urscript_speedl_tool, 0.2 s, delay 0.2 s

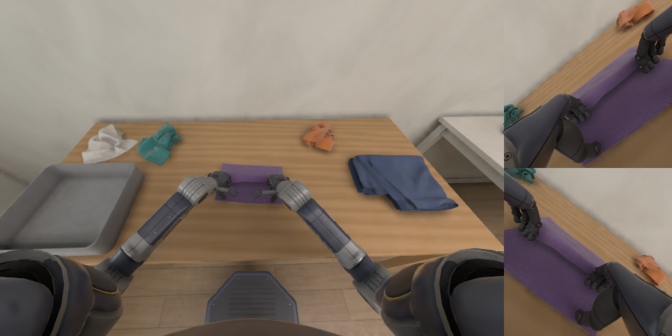R 80 608 350, -9 99 6, -5 -6 100, 48, tips 15 15 124, 21 78 126, 4 78 125, -13 78 121, -28 80 109. L -108 608 362, 10 99 5, -17 6 -98, 47, tips 15 -15 124, 21 -78 125, 4 -77 125, -13 -79 122, -28 -81 109. Base. Head 0 52. Camera 1427, 0 79 62, 100 0 0

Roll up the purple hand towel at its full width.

speedl(in_tool([-0.002, 0.001, 0.005, 0.02, 0.00, 0.00]), a=5) # right
rq_move(107) # right
set_thumb([0.000, -0.005, 0.000]) # right
set_index([0.000, 0.000, 0.000]) # right
set_middle([0.000, 0.000, 0.000]) # right
set_ring([0.000, 0.000, 0.000]) # right
set_little([0.000, 0.000, 0.000]) # right
speedl(in_tool([0.001, -0.001, 0.006, -0.02, 0.00, 0.00]), a=5) # left
rq_move(102) # left
set_thumb([0.000, 0.000, 0.000]) # left
set_index([0.000, 0.000, 0.000]) # left
set_middle([0.000, -0.006, -0.001]) # left
set_ring([0.000, 0.000, 0.000]) # left
set_little([0.000, 0.000, 0.000]) # left
set_base([0.000, 0.000, 0.00])
set_head([0.00, 0.00])
